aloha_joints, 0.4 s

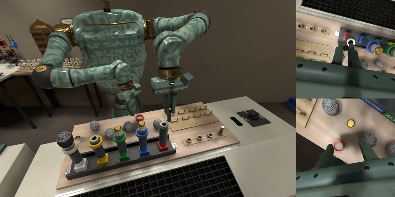R joints 76 11 -93 107 84 -93 81, 384 62 92, 23 22 -95, 71 -71 1, 61. L joints 106 30 -105 85 117 -88 81, 567 165 214, 21 0 -98, 0 -100 0, 13. Torso joints 409. Base. Camera 902 18 523, -80 17 -58, 23 97 -4
[1.847, 0.527, -1.839, 1.479, 2.043, -1.545, 1.407, 0.11, 1.320, 0.191, -1.620, 1.861, 1.468, -1.631, 1.410, 0.56, 0.409, 0.000, 0.000, 0.000]

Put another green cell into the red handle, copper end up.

[1.841, 0.478, -1.836, 1.458, 2.043, -1.541, 1.434, 0.00, 1.189, 0.157, -1.703, 1.878, 1.226, -1.575, 1.494, 0.56, 0.409, 0.000, 0.000, 0.000]
